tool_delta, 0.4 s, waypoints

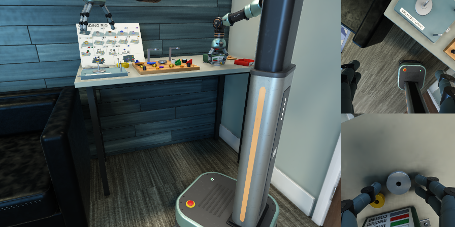R 304 249 1435, 0 100 -1, -100 0 -6, 59, tips 0 -39 146, 12 37 146, -12 37 147. L -310 19 1005, 0 100 0, 62 0 79, 126, tips 0 75 145, 12 -74 147, -12 -74 147. Base. Camera 1124, 0 39 92, 100 1 0

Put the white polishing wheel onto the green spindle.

R500500509500500500501t500500500i500500500m500500500 L500500500 B500500500
